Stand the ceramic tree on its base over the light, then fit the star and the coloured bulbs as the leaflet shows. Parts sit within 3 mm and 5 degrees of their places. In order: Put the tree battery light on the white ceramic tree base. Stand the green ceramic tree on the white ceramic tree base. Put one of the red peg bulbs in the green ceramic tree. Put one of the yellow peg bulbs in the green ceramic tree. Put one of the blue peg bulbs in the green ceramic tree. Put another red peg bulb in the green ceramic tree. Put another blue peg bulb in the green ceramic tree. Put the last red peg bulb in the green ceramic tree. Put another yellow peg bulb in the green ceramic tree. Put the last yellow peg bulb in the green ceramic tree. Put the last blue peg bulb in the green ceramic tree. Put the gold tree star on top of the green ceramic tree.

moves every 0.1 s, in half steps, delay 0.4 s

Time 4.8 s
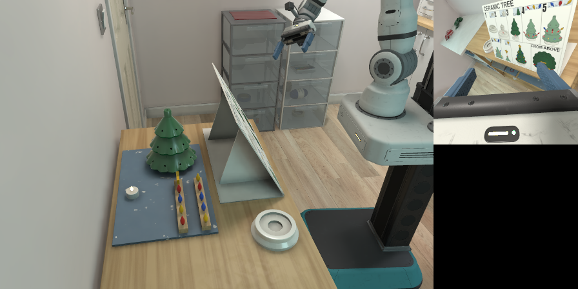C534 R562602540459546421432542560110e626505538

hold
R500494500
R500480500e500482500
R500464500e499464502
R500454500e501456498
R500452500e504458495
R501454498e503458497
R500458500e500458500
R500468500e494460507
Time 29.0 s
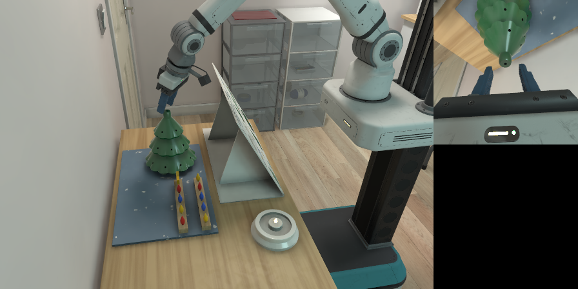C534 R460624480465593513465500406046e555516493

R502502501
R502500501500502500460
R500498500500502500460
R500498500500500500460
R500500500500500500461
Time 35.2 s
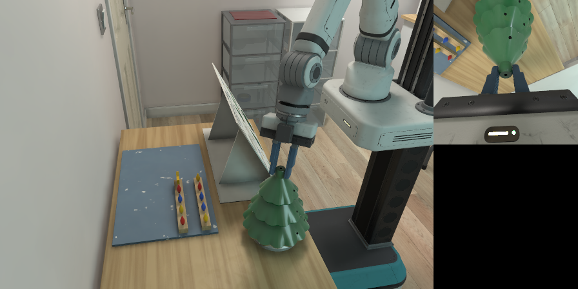C534 R535623401486595472590501457024e587503469

hold
hold
hold
R501496503497500501500
hold
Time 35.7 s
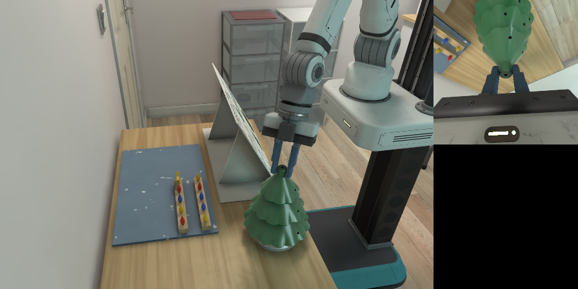C534 R536623401485594471590501457024e588503470

hold
hold
hold
R503498508497500501500
R505506513495500502514
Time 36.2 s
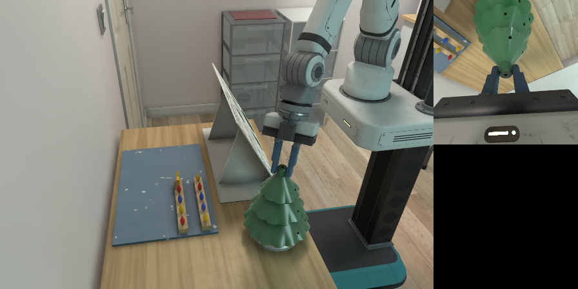C534 R536623402485594470590501457024e588503470

R506504511495500502500
hold
R502500501
hold
hold
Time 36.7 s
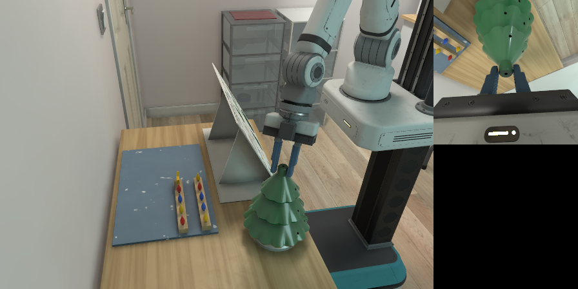C534 R536624403484593467590501457035e588502471

hold
R500490500
R498478499
R485464494500506500500
R471462487500514500500
R450482480501524498500
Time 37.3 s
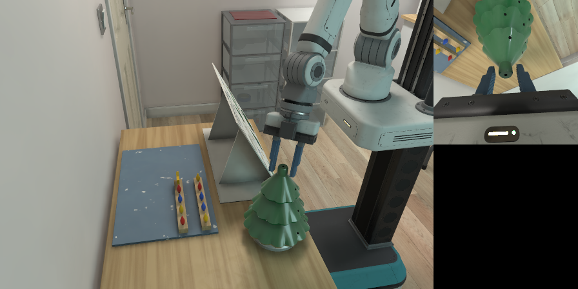C534 R537623403484593467590500457038e588501472

R434508477501532498486
R426526480501536498500
R428532486501536498500
R430538491501536498500
R432542496501536498500
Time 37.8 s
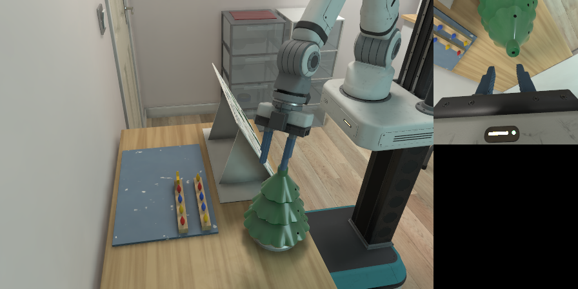C534 R528617400480593469584500446038e588501472

R432546501502536501500
R435548504502536501500
R438552508502536501500
R436552511501536503500
R437552514500536504500
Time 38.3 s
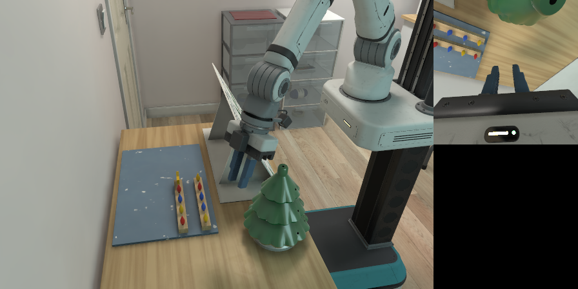C534 R509628397473594479561499420024e576513463

R440554517500536504500
R441556520499536506500
R440554522499534508500
R447550521499530508500
R457546518499526506500
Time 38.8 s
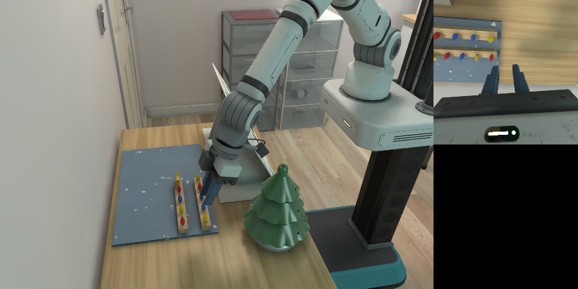C534 R490644401466594491527501404024e563531456

R474538510498516504500
R487526505498508504500
R495512502
hold
hold
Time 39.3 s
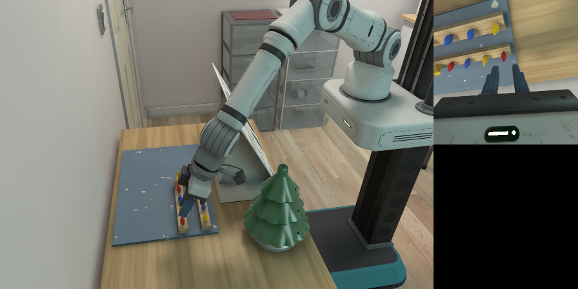C534 R477656405460592500502501400024e556543454

hold
R502506501
R499514502
R499526502
R499532502
R502528501
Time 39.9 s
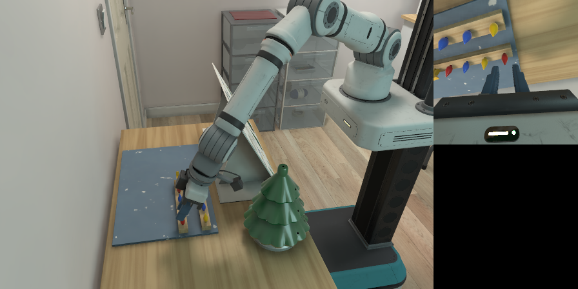C534 R476659406459591500500500400024e555547453

R502518501
R500508500
hold
hold
R500498500500500500476
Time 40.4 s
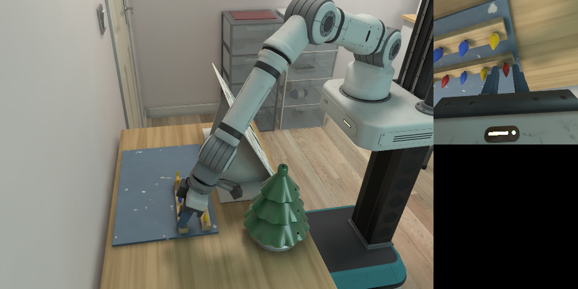C534 R476666406459591500500500400024e554551452

hold
hold
hold
hold
hold
hold
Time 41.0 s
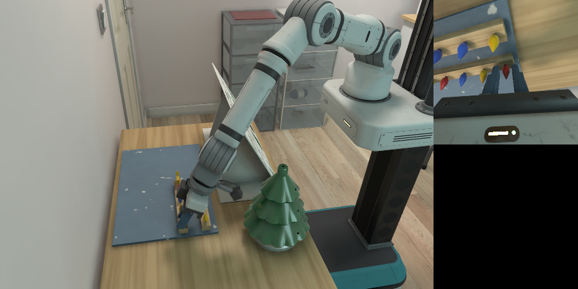C534 R476667406459591500500500400017e553551452

hold
R500488500
R503474499
R516462489504504500500
R535460476512508499500
R558468458519514502500
R574478445524518506500
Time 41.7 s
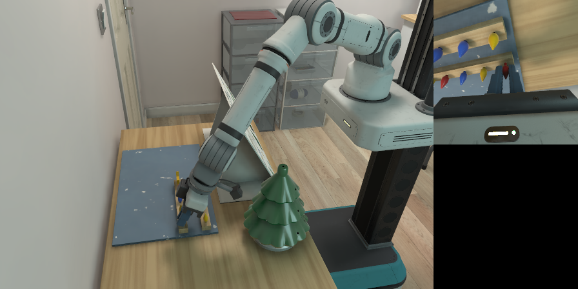C534 R476664406459591500500500400011e554549452

R585484441524518510500
R588484445523518512500
R592484451521516516500
R594482456520514520500
R598484462519514521500
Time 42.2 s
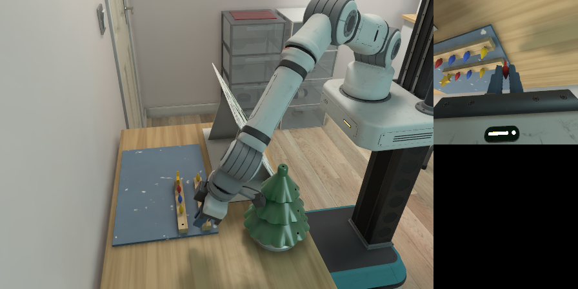C534 R490656396458589518489514402011e562549444

R599484469520512524500
R602488477519510526500
R605490485518508528500
R606494498519504530500
R603502510519502530500
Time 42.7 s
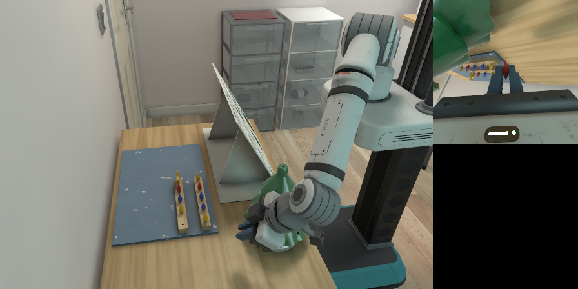C534 R518651383446573542469530410011e584556427

R586510523519502526500
R564516533518500523500
R535520531513500515500
R511518520506500507500
R499512513
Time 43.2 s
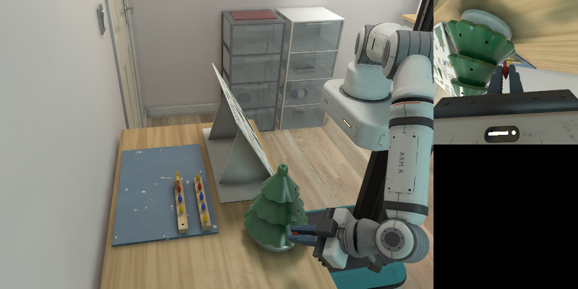C534 R546651383431547555457535417011e602562419

hold
hold
hold
hold
hold
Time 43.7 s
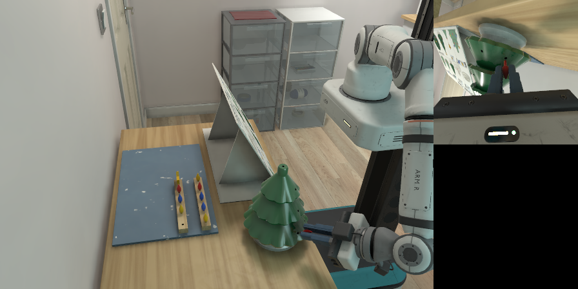C534 R550655388428539558455537419011e606565418

hold
R501500498
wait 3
R497500501
R497502503500502500500
R495506507
R495506507
R496506505
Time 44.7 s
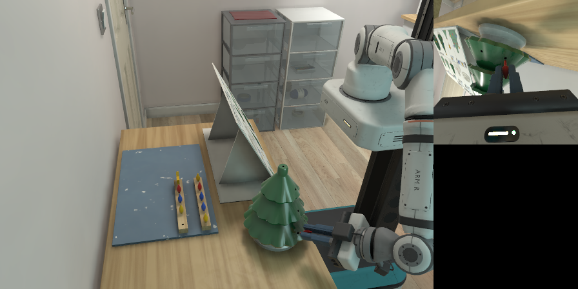C534 R550655388428539557455537419011e605565418

R497504503
hold
R499500502
hold
hold
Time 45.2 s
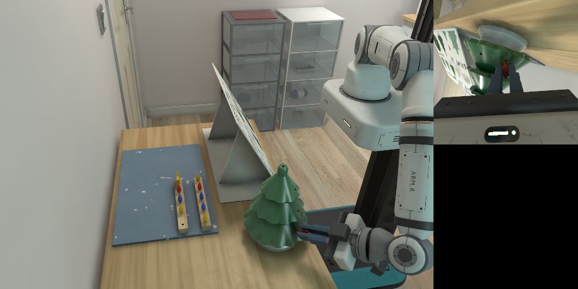C534 R549656389429539558454537419011e604566418

R498504504
R495508507
R495508507
R498504504500500500513
hold
R500500500
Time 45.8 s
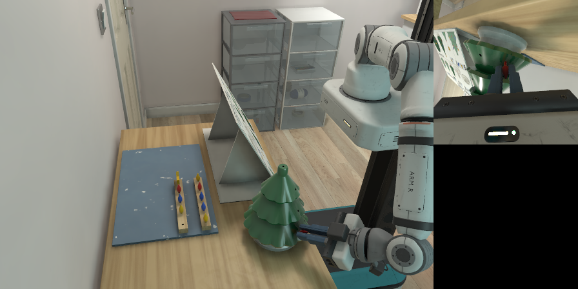C534 R548657390429539558454536419011e604566418

hold
hold
hold
R507494494
R512486488
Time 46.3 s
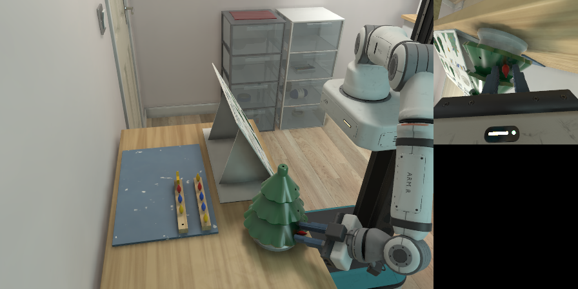C534 R548658390429539558454536419024e604567418

R515470476497500497500
R509458469493502495500
R475452472487508490500
R438454482479510484500
R415462493474510480500
R410472506473510477500
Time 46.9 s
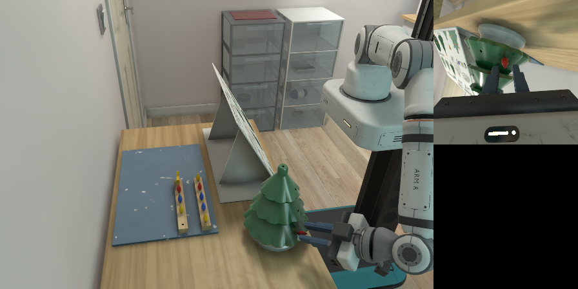C534 R550652385430542557454535418024e605564418

R408482516473508477500
R406492524473506477500
R409504532475506478500
R413512538475504478500
R416520546474504480500
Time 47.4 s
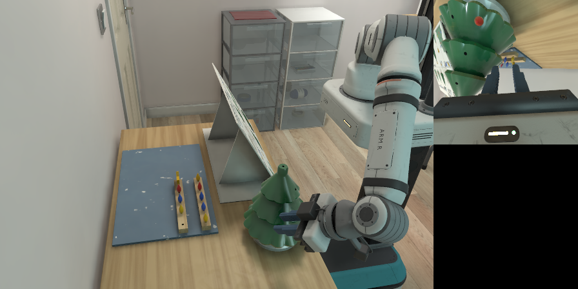C534 R529643385445566551452525416024e590552426

R423526551473504482500
R428534555472504483500
R432536555473504488500
R444538552475504491500
R457536542481504494500
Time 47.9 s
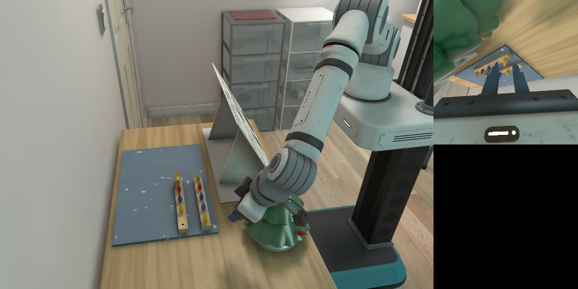C534 R507647395461584537452515414024e575545436

R473530527488502497500
R487522514495500498500
R498512504
R500504500
hold
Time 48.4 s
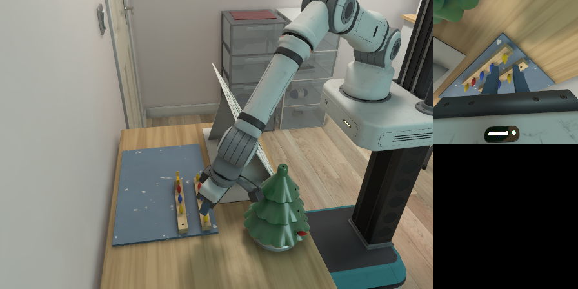C534 R492657409470594518450501413024e560543449

hold
R500506500
R500514500
R500526500
R500532500
R500528500
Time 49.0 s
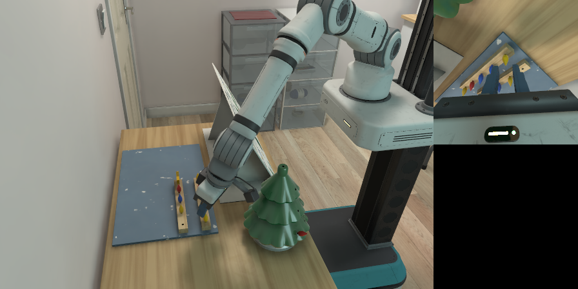C534 R491659409471594517450500413024e560544449

R500518500
R500508500
hold
hold
R500500500500500500476
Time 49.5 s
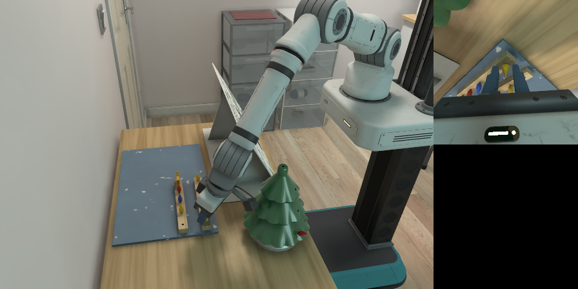C534 R491666409471594517450501413024e558549448

hold
hold
hold
hold
hold
hold
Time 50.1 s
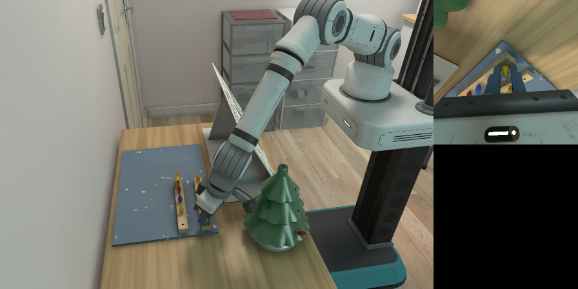C534 R491667409471594517450500413012e558550448

hold
R500488500
R501476498
R505460493501500503500
R510446483502498505500
R522438464502496510500
R536436448505494513500
R550440441508492517500
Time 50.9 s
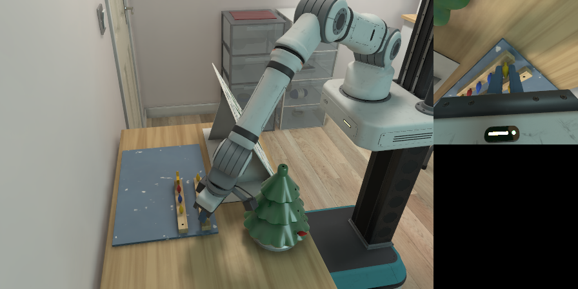C534 R491663409471594517450500413011e559546448

R559448441510490517500
R568456445509490519500
R577466449509488519500
R583474456511488520500
R589484463513488521500
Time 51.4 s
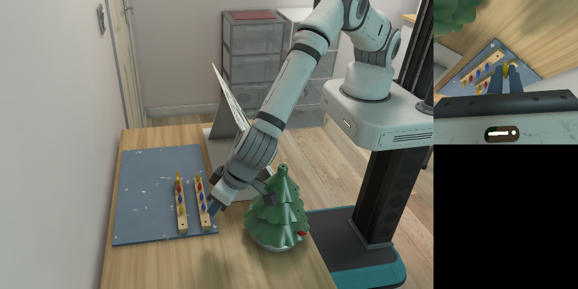C534 R500647397459589519455499411011e572538443

R591492472513486521500
R593500482512484523500
R595506494512482523500
R592514504514482524500
R589522517514480524500
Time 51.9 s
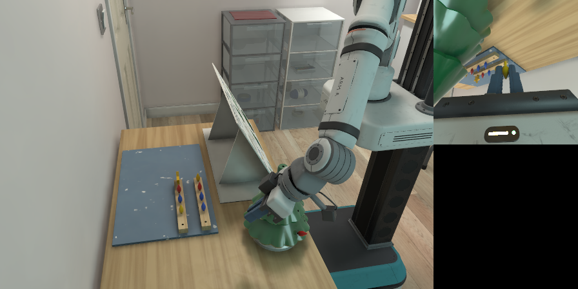C534 R523640384441577522466501406011e590534435

R582528532514478522500
R572532545514478522500
R559536554515478520500
R536538557514482517500
R518536554512486512500
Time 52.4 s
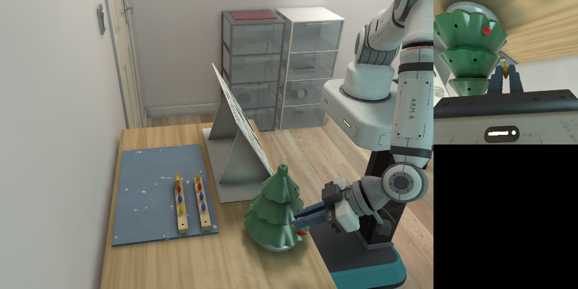C534 R545643384423562518481506402011e605534430

R502528536508490508500
R494520519505496504500
R494510508
hold
hold
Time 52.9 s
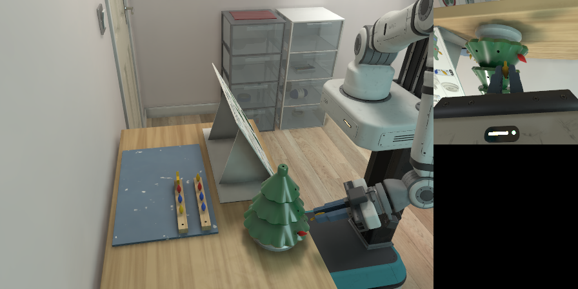C534 R559653399411545509499518402011e615540425

R497502501
R494504499501500498500
R493506501
R495506502
R495506502
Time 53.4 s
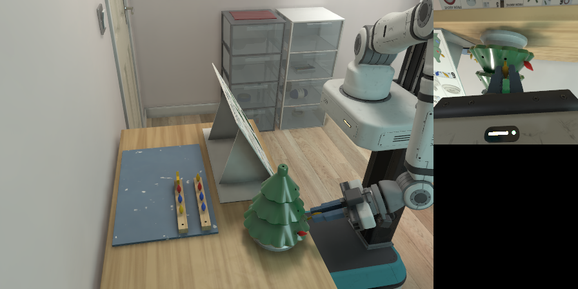C534 R558655400411544509499519402011e614541425

R493504501
R496502500
hold
hold
R497504501
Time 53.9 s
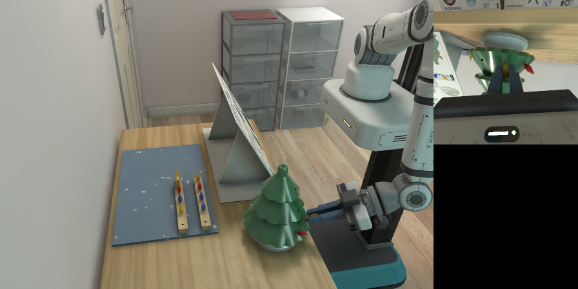C534 R556657400411545509499519402011e613542424

R493508501
R493508501
R496504500500500500513
hold
hold
hold
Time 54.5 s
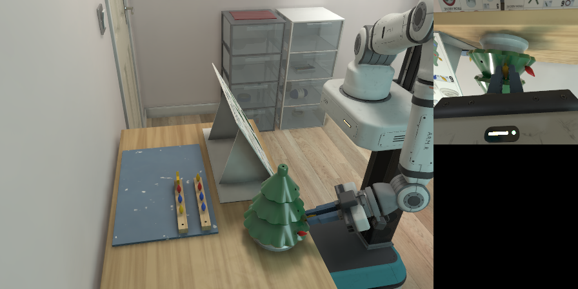C534 R555658400411545509499519402011e612543424

hold
hold
R509494500
R519484497
R524468484498502499500
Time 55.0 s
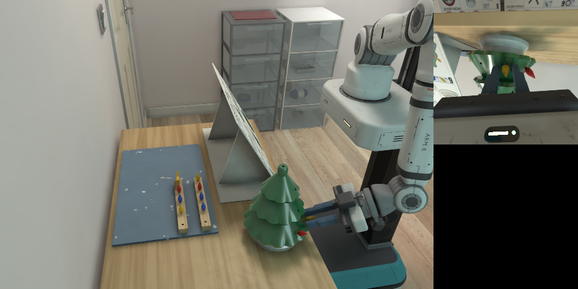C534 R555658401411545509499519402024e612543424

R520456469497504497500
R491454450496510489500
R456456437496514485500
R428464440496514479500
R414470451500514476500
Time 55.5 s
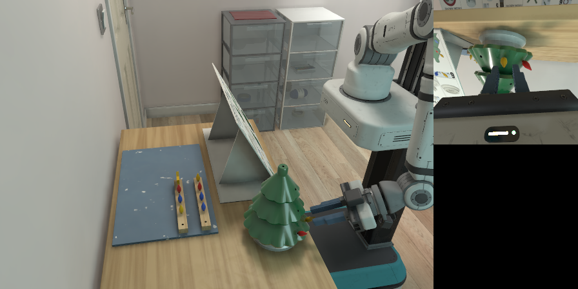C534 R559652397412546510498518402024e615539426

R406478470501510472500
R401488482503506469500
R397496496503504469500
R397502510501500468500
R401508522501496468500
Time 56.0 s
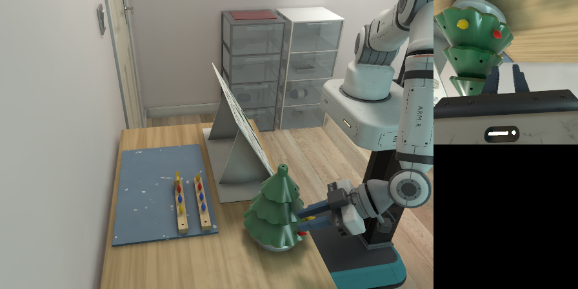C534 R540643383425563520489518402024e601535430

R401510531499492467500
R406516540498490469500
R409518547497488472500
R415520554494484473500
R421522561492482474500
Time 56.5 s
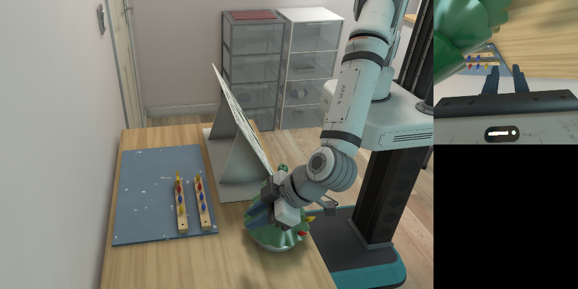C534 R512644387447582521496522403024e580538438

R424522567491482476500
R429522572489482480500
R434522576488482484500
R440524581488482488500
R453524578489482491500
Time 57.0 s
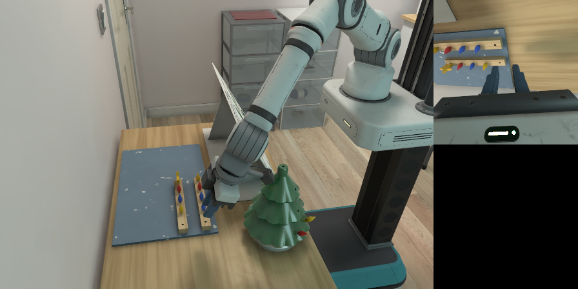C534 R489650403467594510515516402024e562540450

R464522567490484493500
R478520545493490497500
R489520526496494498500
R496512509
hold
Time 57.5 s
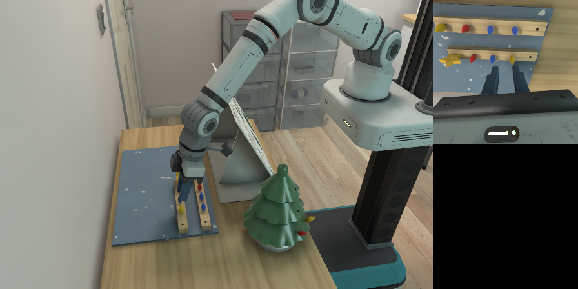C534 R474656423478597495532502405024e549541465

hold
hold
hold
R502506501
R502514501
R500526500
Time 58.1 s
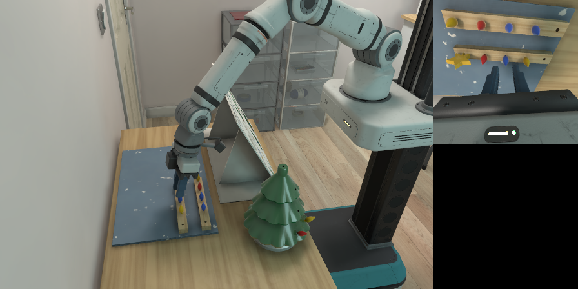C534 R473659427479597493534501406024e547542467

R498532499
R500530500
R502518501
R502508501
hold
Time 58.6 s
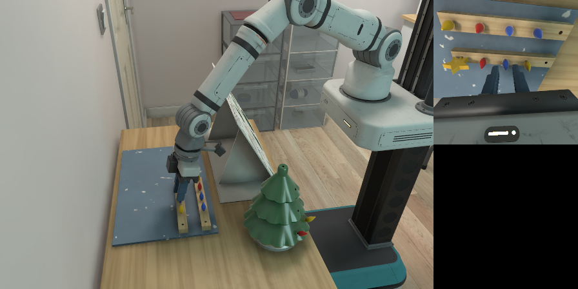C534 R473664427479597493534501406024e546545467

hold
R500500500500500500476
hold
hold
hold
hold
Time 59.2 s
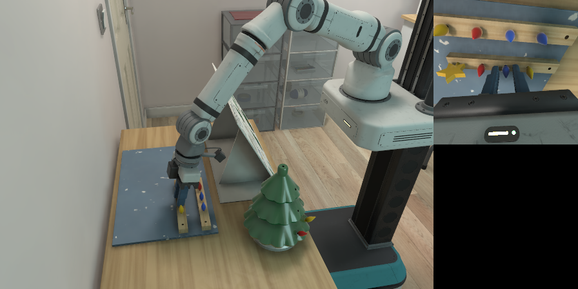C534 R473667427479597493534501406024e545547466

hold
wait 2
R500486500
R502472496499500502500
R501456483496498505500
R500444465492496508500
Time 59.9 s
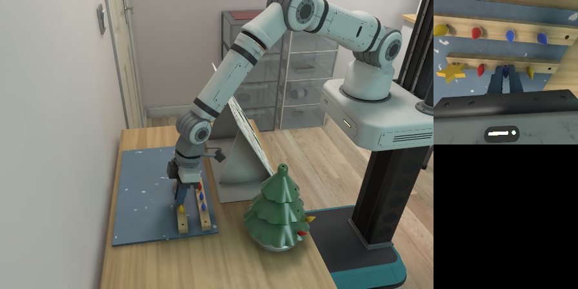C534 R473667427479597493534501406011e545547466

R502434442489494510500
R508428423485492515500
R519430412482490516500
R526434411482488516500
R535438411482488516500
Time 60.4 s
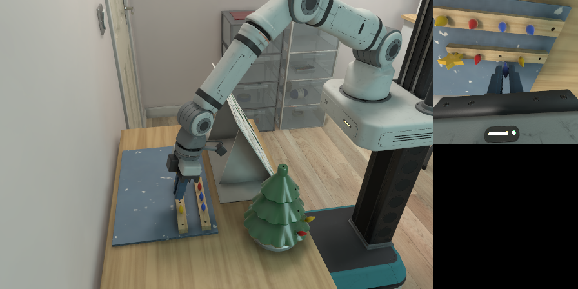C534 R473656421474596488536498407011e550539466

R543442412480488515500
R553444414480488515500
R560450419481488513500
R569454423482488512500
R578460427484490512500
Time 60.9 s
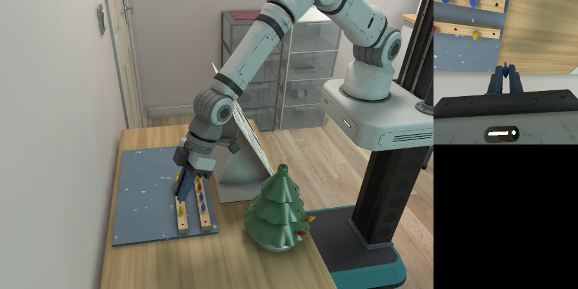C534 R480638397463588470546490412011e561529461

R586466433484490512500
R594474441484490511500
R599482454484490511500
R606492463486492511500
R609500476489492510500
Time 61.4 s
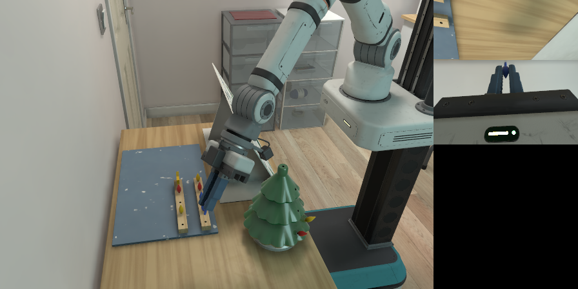C534 R498626376456576452557482420011e574521456

R607510490492494509500
R603520508495496511500
R599530524498496510500
R589538541500498511500
R580544557503500512500
